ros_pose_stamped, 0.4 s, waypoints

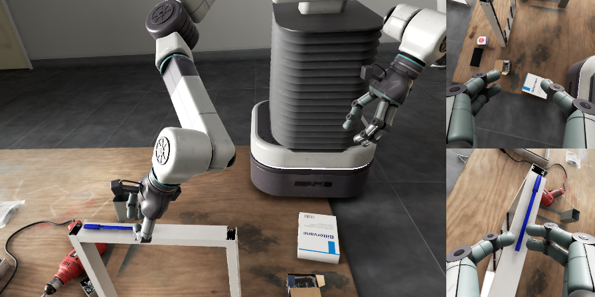R 730 -461 388, -9 -57 -82, -89 -33 32, 14, tips 0 -16 130, 12 15 130, -12 15 130. L 530 21 493, 11 -51 -85, -99 -15 -4, 60, tips 0 39 145, 12 -38 146, -12 -38 146. Camera 1153 -199 838, -84 -12 -53, -10 99 -7
right_pose: {position: {x: 0.7304, y: -0.4611, z: 0.3876}, orientation: {x: 0.805, y: -0.510, z: 0.122, w: 0.276}}
right_gripper: {position: 0.0138}
right_thumb: {thumb_x: 0.0000, thumb_y: -0.0162, thumb_z: 0.1295}
right_index: {index_x: 0.0115, index_y: 0.0147, index_z: 0.1301}
right_middle: {middle_x: -0.0115, middle_y: 0.0147, middle_z: 0.1301}
left_pose: {position: {x: 0.5296, y: 0.0205, z: 0.4930}, orientation: {x: 0.727, y: -0.631, z: 0.217, w: 0.162}}
left_gripper: {position: 0.0596}
left_thumb: {thumb_x: 0.0000, thumb_y: 0.0389, thumb_z: 0.1455}
left_index: {index_x: 0.0115, index_y: -0.0378, index_z: 0.1464}
left_middle: {middle_x: -0.0115, middle_y: -0.0378, middle_z: 0.1464}

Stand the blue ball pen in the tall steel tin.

right_pose: {position: {x: 0.7199, y: -0.4593, z: 0.3661}, orientation: {x: 0.801, y: -0.517, z: 0.120, w: 0.278}}
right_gripper: {position: 0.0141}
right_thumb: {thumb_x: 0.0000, thumb_y: -0.0164, thumb_z: 0.1296}
right_index: {index_x: 0.0115, index_y: 0.0150, index_z: 0.1303}
right_middle: {middle_x: -0.0115, middle_y: 0.0150, middle_z: 0.1303}
left_pose: {position: {x: 0.5295, y: 0.0205, z: 0.4926}, orientation: {x: 0.727, y: -0.631, z: 0.217, w: 0.163}}
left_gripper: {position: 0.0599}
left_thumb: {thumb_x: 0.0000, thumb_y: 0.0388, thumb_z: 0.1456}
left_index: {index_x: 0.0115, index_y: -0.0383, index_z: 0.1463}
left_middle: {middle_x: -0.0115, middle_y: -0.0383, middle_z: 0.1463}
